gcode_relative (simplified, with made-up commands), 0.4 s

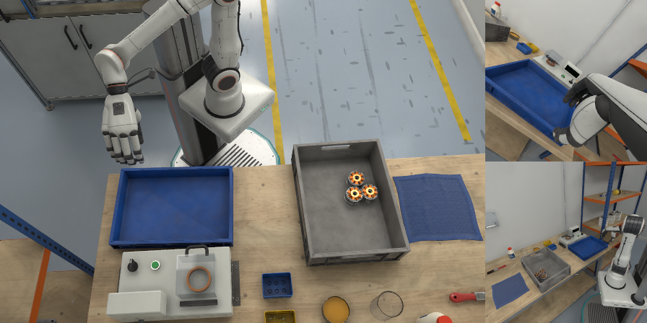R 80 -419 168, 19 -14 -97, 74 -63 23, 70, tips 22 21 176, 30 112 178, 6 112 177, -18 113 172, -39 116 155. Camera 811 -653 1246, -35 35 -87, 74 67 -3

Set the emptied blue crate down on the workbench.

G91 G1 X1.6 Y1.1 Z-0.1 A0.0 B0.0 C0.0 S70.1
